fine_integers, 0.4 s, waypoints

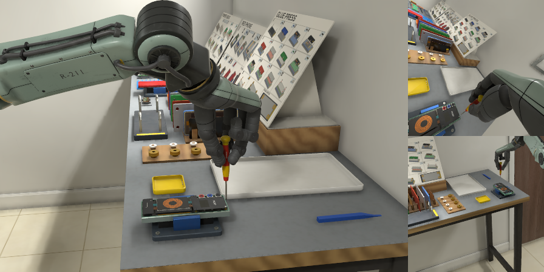R 617 -246 147, 11 7 -99, 96 24 12, 1, tips 21 45 149, 31 67 151, 8 63 149, -13 51 70. Base. Camera 245 -787 425, 49 80 -35, 85 -52 0
61734,-24589,14656,19048,24351,1845,116,2108,4472,14859,3099,6690,15058,758,6305,14948,-1348,5099,6977,0,0,0

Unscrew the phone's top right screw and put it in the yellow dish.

61770,-24258,14595,24095,18833,1527,0,2179,4915,14717,2968,6067,14835,773,6334,14963,-1347,4985,7047,-64,6,1
